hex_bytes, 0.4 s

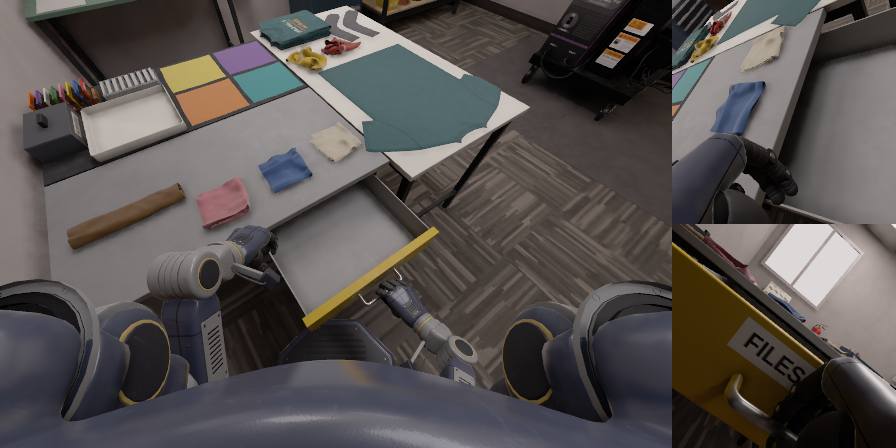R 138 709 164, -33 82 47, -48 -57 67, 0, tips 16 40 124, 22 54 125, 4 54 125, -13 56 122, -28 55 109. L -166 520 207, 0 100 0, -22 0 -97, 25, tips 15 -27 124, 24 -66 125, 7 -67 125, -10 -40 66, -22 -40 59. Base. Head 0 60. Camera 1370, 0 87 50, 100 0 0

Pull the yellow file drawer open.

7FF7CF7DD800800800FF9800800800800800800800800800800800800800800800800800800800800800BCA800800800800800800800800800800800800800800800800800800800800
